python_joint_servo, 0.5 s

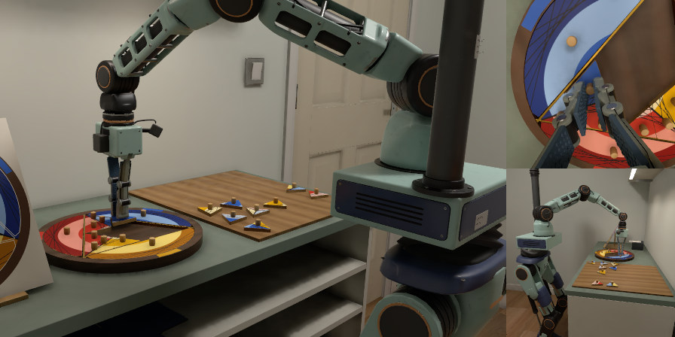R joints -51 61 -40 77 42 57 97, 564 276 55, 0 0 -100, -100 8 0, 10. Torso joints 397. Base. Camera -410 918 410, 66 -72 -22, -73 -68 4
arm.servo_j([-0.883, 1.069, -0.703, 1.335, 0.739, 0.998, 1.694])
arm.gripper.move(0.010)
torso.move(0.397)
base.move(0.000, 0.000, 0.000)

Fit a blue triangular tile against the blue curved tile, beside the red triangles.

arm.servo_j([-0.872, 1.090, -0.694, 1.319, 0.744, 0.991, 1.693])
arm.gripper.move(0.007)
